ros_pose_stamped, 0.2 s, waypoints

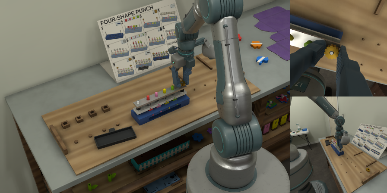R 468 -206 112, 1 0 -100, -14 -99 0, 28. Base. Camera -482 761 1174, 60 -47 -65, -64 -77 -4
pose: {position: {x: 0.4684, y: -0.2059, z: 0.1119}, orientation: {x: 0.998, y: -0.068, z: 0.003, w: 0.001}}
gripper: {position: 0.0277}
base: {forward: 0.0000, left: 0.0000, turn_left: 0.000}

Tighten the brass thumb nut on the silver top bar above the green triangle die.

pose: {position: {x: 0.4675, y: -0.2063, z: 0.1115}, orientation: {x: 0.998, y: -0.064, z: 0.003, w: 0.000}}
gripper: {position: 0.0430}
base: {forward: 0.0001, left: 0.0000, turn_left: 0.000}
